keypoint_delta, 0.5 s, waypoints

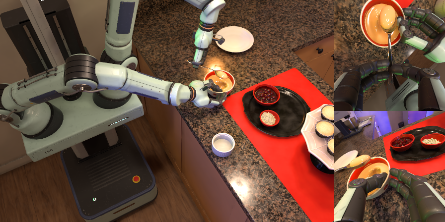R 181 1073 851, 73 55 41, 24 35 -90, 0, tips 0 -14 176, 15 9 178, -15 9 177. L 89 995 958, -17 97 -18, -28 -22 -93, 1, tips 0 14 159, 15 -9 161, -15 -11 160. Camera 2047, -4 81 58, 100 4 0

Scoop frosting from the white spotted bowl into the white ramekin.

R500500501500501498500501498t500507497i500495498m500495498 L552437492481494496474493488t500498498i500501500m500503499
